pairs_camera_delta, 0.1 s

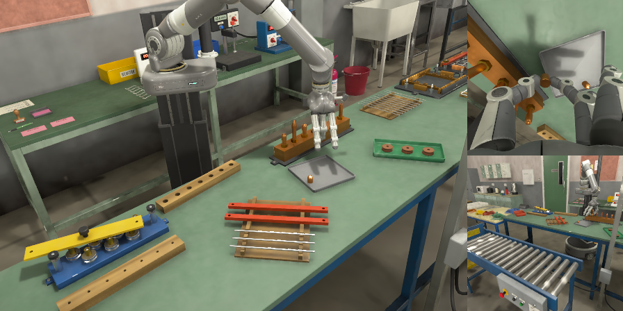R 329 -83 1452, 9 87 48, 3 48 -88, 13, tips 0 -19 175, 30 108 170, 0 17 177, -30 99 175. Base. Camera 801, -9 -86 -50

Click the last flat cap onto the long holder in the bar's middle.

position x=-1 y=-43 z=+29 rotation rx=-0.3 ry=-0.8 rz=-0.1 grip=-13 thumb thumb_x=+0 thumb_y=+23 thumb_z=-11 index index_x=+0 index_y=+1 index_z=-1 middle middle_x=+0 middle_y=-36 middle_z=-20 ring ring_x=+0 ring_y=+0 ring_z=+0 | base forward=+0 left=+0 turn_left=+0.0
